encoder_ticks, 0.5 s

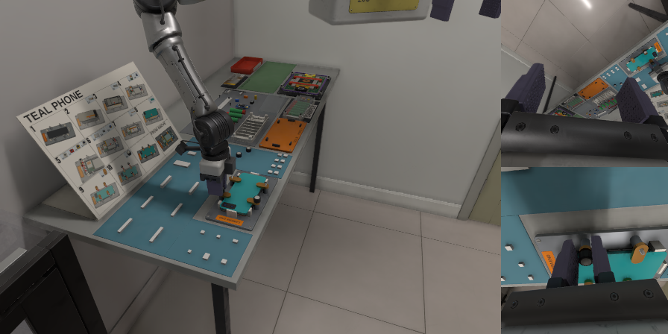R joints 47 81 -102 103 63 -40 -27, 274 -509 850, 0 -1 -100, -89 46 0, 20. L joints 99 8 -81 96 100 -99 90, 444 -66 1290, 0 0 -100, 0 -100 0, 94. Torso joints 490. Base. Camera 1007 -599 1413, -80 20 -56, 24 97 0
2577,2973,886,3223,2762,1595,1746,20,3171,2137,1121,3140,3182,925,3066,94,490,0,0,2048

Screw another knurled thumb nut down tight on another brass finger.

2579,2947,901,3241,2736,1562,1792,20,3171,2137,1121,3140,3182,926,3067,94,490,0,0,2048
